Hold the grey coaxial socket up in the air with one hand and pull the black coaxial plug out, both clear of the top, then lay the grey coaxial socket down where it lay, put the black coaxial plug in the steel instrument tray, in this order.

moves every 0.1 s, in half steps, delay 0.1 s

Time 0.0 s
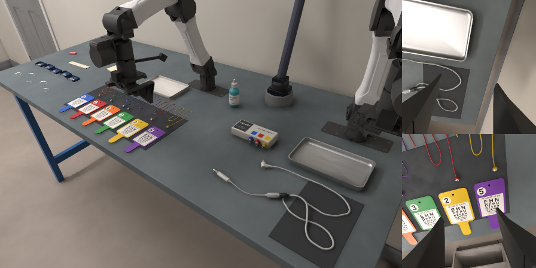C536 R447617466502600501576499435075 L598606378500600501577501436075

hold
L490504498502492502500
L474508496506482504496
L460512494510468504500
L446516489512456506497
L438518487512446506500
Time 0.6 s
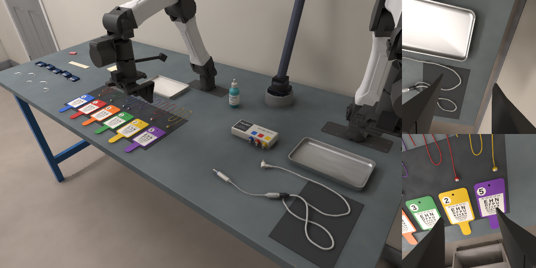C536 R447617466502600501576499435075 L597607378499600503580502440071

L434518489510442508497
L432516489510438508500
L430516489510436508500
L430518489510436508500
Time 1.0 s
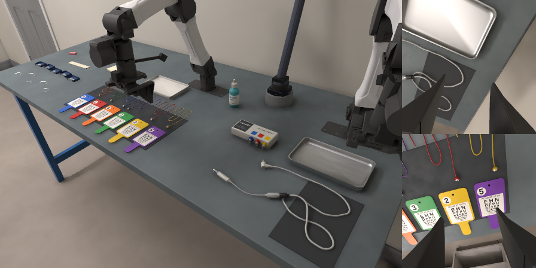C536 R447617466502600501576499435075 L590610377496600508591507460065

L430520493512436508495
L432524497514436506500
L432528499516436504500
L434532501516436504500
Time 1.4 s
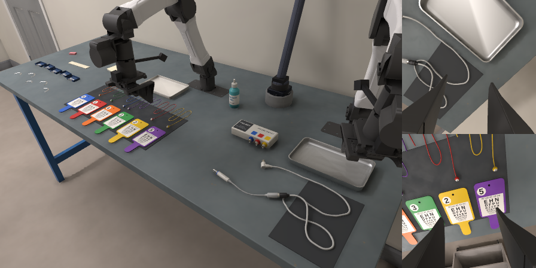C536 R447617466502600501576499435075 L583612377492599512599510486060

L436534501518436504495
L438534501518436504500
L436532501518436504500
L436530499516436504500
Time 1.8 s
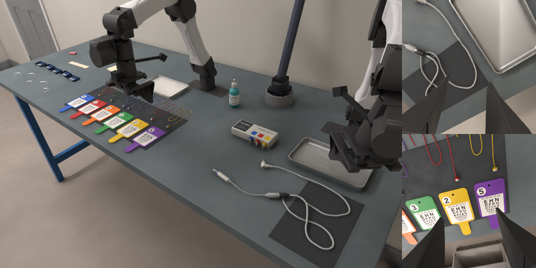C536 R447617466502600501576499435075 L575615377487598515598511514055

L436530499516436506495
L436526497514436506500
L438520495512436508497
L436514493510436510500
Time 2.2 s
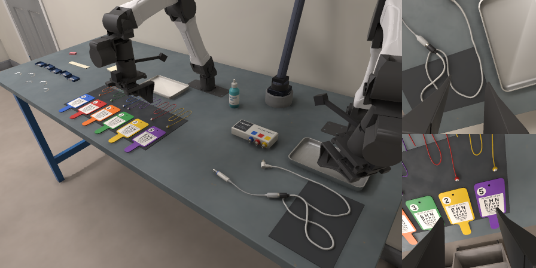C536 R447617466502600501576499435075 L567619377480597517589511544047

L436510493508436510500
L436508491508436512500
L438508491506436512495
L438512489508436512500
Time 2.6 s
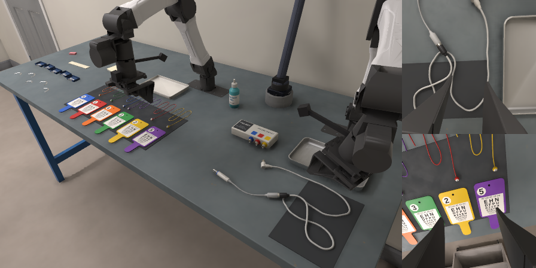C536 R447617466502600501576499435075 L561623377475596516576509564047

L440518491510436510500
L442522491510436510500
L444524489510434510495
L448524489510434512500
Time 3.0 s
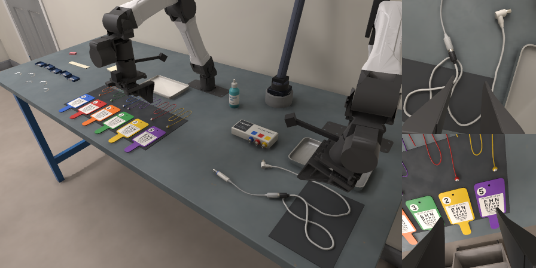C536 R447617466502600501576499435075 L555627378470594514556506582042

L450524485508434512500
L456520486506442512500
L462514484504452510500
L470504484502464510500
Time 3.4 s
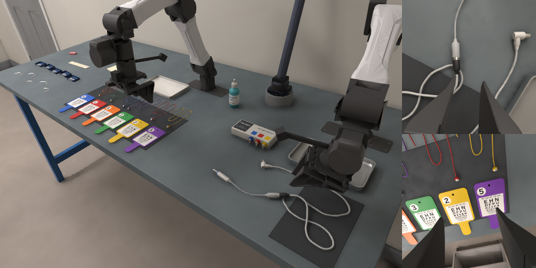C536 R447617466502600501576499435075 L550633378465593511532501595037

hold
L484490490
hold
L490488500498496506495
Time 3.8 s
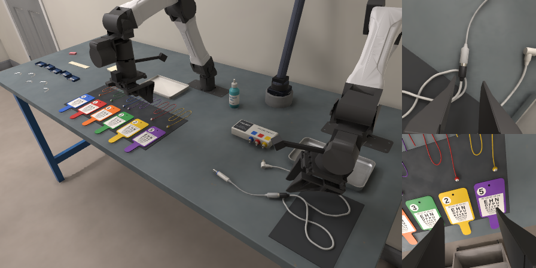C536 R447617466502600501576499435075 L547635376463592507518500598037

R514500484500504494500 L490502502502498506500
R538500460498512484494 L488522504506500506495
R565498433494520476500 L484536502508500508500
R589496405488528470497 L484550500510500508500
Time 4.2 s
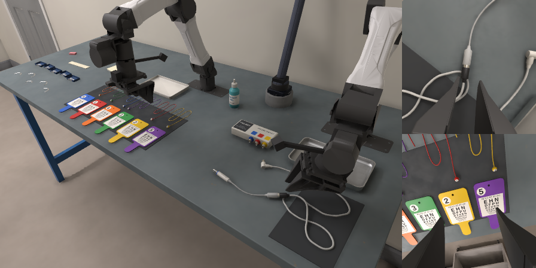C536 R448617465503600501576498435069 L547634375461592506517501599027

R605494393484532466500 L486554500510498508500
R611490391484538464496 L488546500506498508497
R609488387486540462500 L490534498
R605490379488542460497 L490524498502498508476
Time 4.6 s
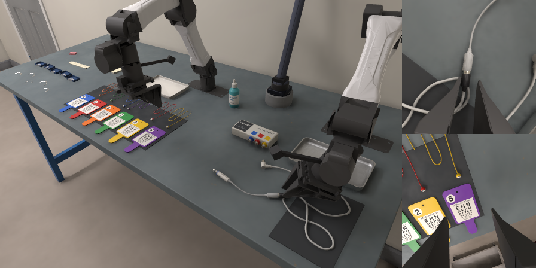C536 R459616452515599494568486428062 L545641375460591509517497599024

R605492375490542458500
R609494379492542456497
R611494383492542456500
R613496387492542456496
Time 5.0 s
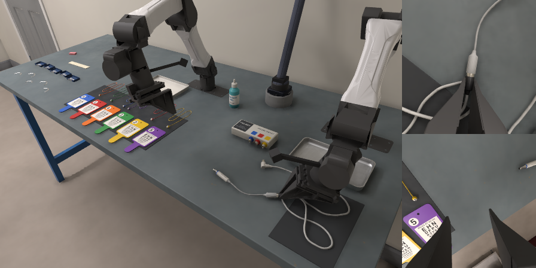C536 R473615437529595486552472420056 L544642374457590507516500599012

R611496387492542456500 L498500510506500502500
R607498383492542458497 L492472508502500504500
R607498381492542458500 L486448510500504506500
R605496381490542458496 L480428514500512510500
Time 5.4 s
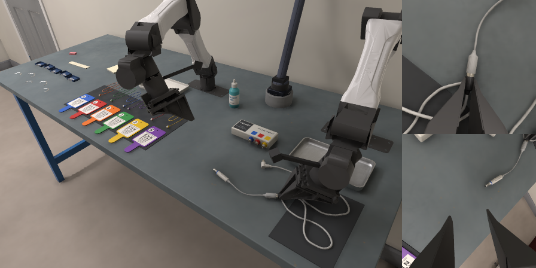C536 R489614423542588477533462414049 L544642374456590507517501599012

R607490383488542458500 L472410516500518514500
R605482383484542458497 L462402520498522518500
R605482383482540458500 L460408526500524518500
R605480383482540458497 L462420534504522516500
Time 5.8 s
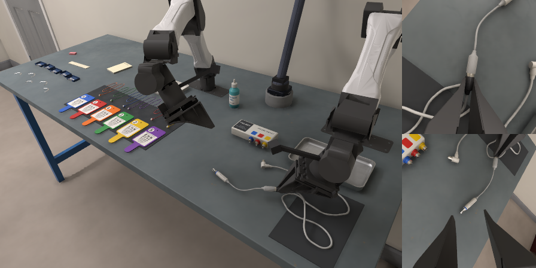C536 R504613410551579466512455412042 L541634374454588508521501598012

R601500385482542460500 L468436534506520514500
R597532387486544464500 L474448530
R585554401492542468500 L480462522
R567556417494536474500 L486470516502508508500
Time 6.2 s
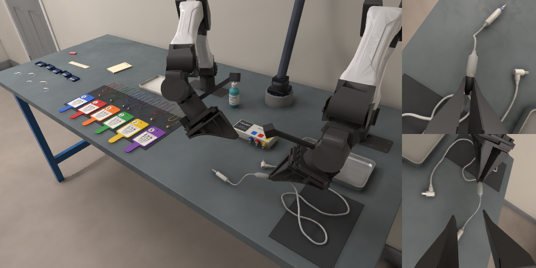C536 R519615397556569454489450414039 L537627377450586513528501596012

R541548432494528482500
hold
hold
R496510478496510496500
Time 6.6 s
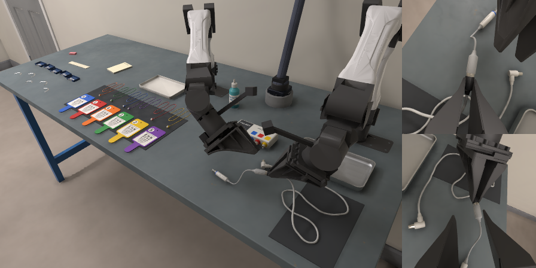C536 R528621389557562446474451417039 L536626379450585516530500595012

R496514488
L490476504498504506500
hold
R498524498504502500494
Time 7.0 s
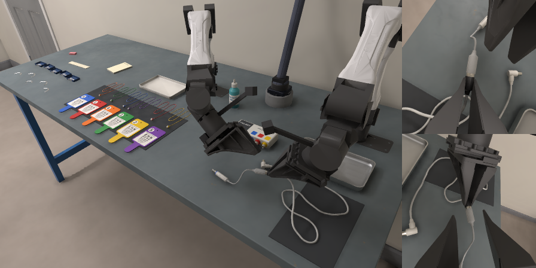C536 R528620386556559442471449419039 L536626379450585516530499595012

R500532490504500502500
R502550476504496506496
R506566464504492510500
R508576456504490512500
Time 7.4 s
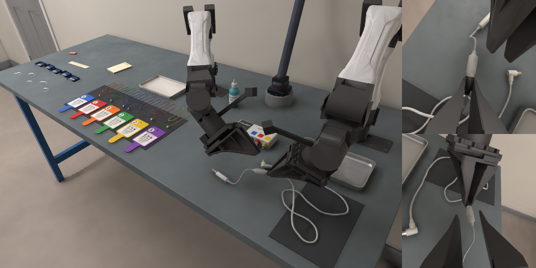C536 R528621386557559443471450419029 L537626379451585516530499595012

R512570464
R516556472502494508500
R516540484
R514526490500498504500
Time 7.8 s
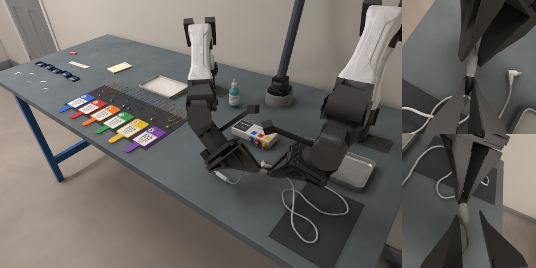C536 R529629379556561444475449418029 L537626379451585516530499595012

hold
R506512494498500502495
R504512492
R504512492498500502476
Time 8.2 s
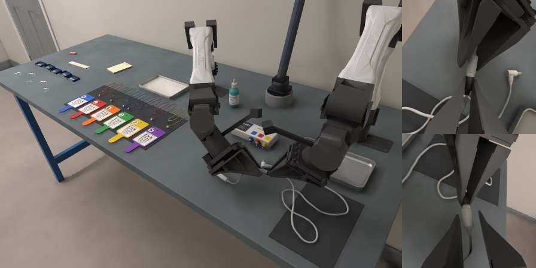C536 R530630379556562445476449418024 L537626379451585516530499595012

hold
hold
hold
hold
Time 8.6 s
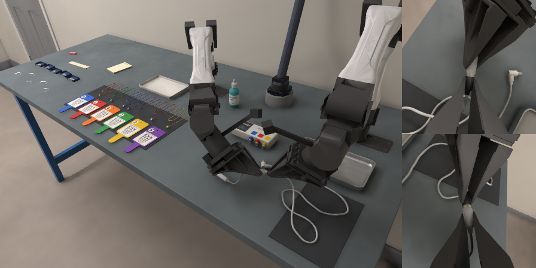C536 R530631379556562445476449417012 L536626379450585516530499595012

R476522490502508508500 L508490496498500498500
R432542485510520516500 L538510484496494482500
R386560485516532524500 L570528475494488466500
R350578490524542530500 L602546469493484452500
R340582492526544534500 L626556463493478442500
R352578494528544536500 L646564458495472434500
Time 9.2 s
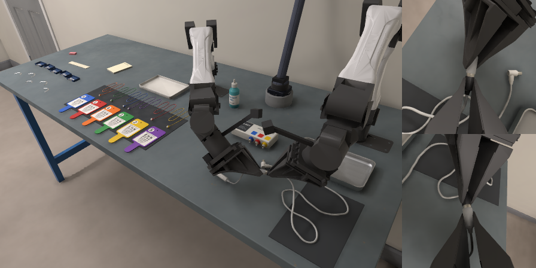C536 R529631378555563445475449418012 L538626378452586515529499596012

R386556495522534530500 L648554456497470436500
R442520495512518516500 L628526465499474448500
R532474498496492496500 L560482495502490476500
R600444501486474484500 L510450506502500498500
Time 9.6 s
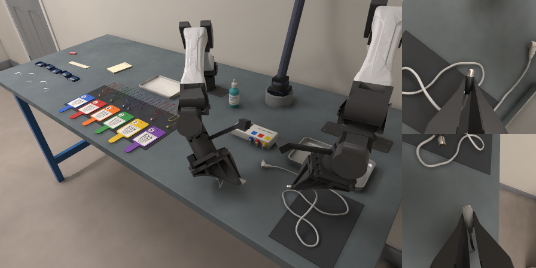C536 R514637377540572443468452418012 L553633371470595509516496599012

R600436499484472482500 L492438498498500508500
R572444499484478484500 L486444494
hold
L494472502
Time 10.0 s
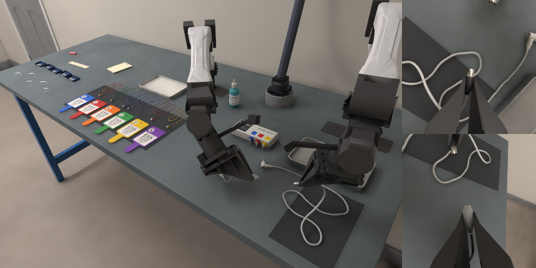C536 R526633379549568446474452416012 L554629371472596510515494599012

R506468490490496496500
hold
R502472490492498498509 L494478498498500504509
R506490490498500500500 L500476502496506506500
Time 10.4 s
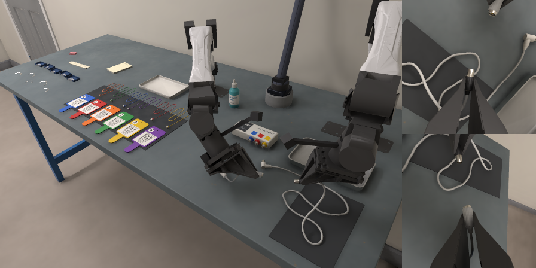C536 R527632379551567446475452416012 L554628372472595510515494599012

R514518492510506506500 L506472510496514508509
R522538490518510512509 L518470524496526508500
R530554490526512518500 L530470538496538510509
R538572494530512522500 L539472552498548510500
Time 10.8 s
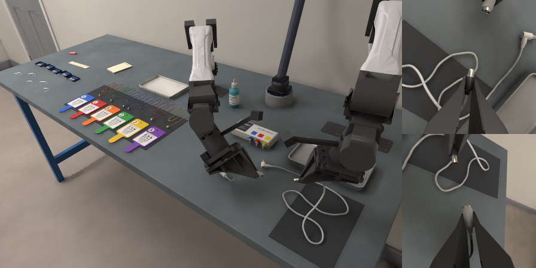C536 R528631378550568446475451416012 L555627373472595511519494598012

R536582502534514524500 L545476562498554510500
R522584508534514526509 L549482573500560508500
R508582508532516526500 L551486577500562508500
R496576508528514522500 L553488575500564506500
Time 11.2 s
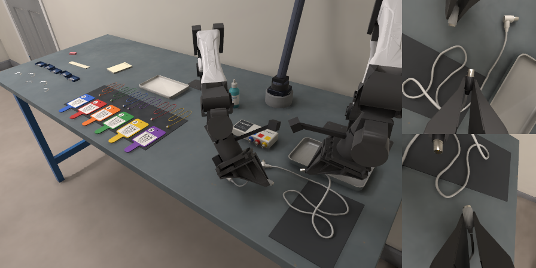C536 R534637376542577451476457413012 L560625378472595515538497593013

R492570508524514518500 L555490571498564506500
R490568510520510514500 L559494567496564506500
R492566510 L563498565496564504500
R496558508 L563500565496564504500
